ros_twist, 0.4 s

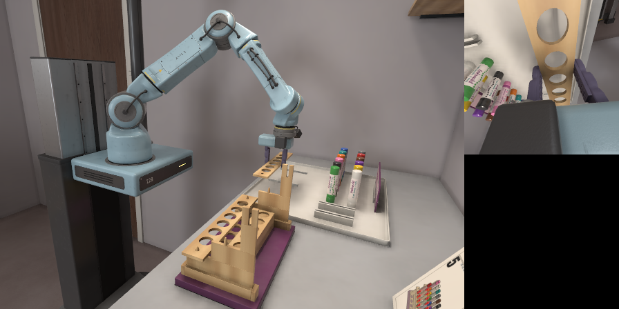R 563 144 109, 1 0 -100, -100 1 -1, 43. Base. Camera 773 -691 382, -40 87 -28, 90 43 4

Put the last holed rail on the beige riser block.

twist: {linear: {x: 0.014, y: -0.238, z: 0.033}, angular: {x: 0.00, y: 0.00, z: 0.00}}
gripper: {position: 0.034}
cmd_vel: {linear: {x: 0.000, y: 0.000}, angular: {z: 0.000}}
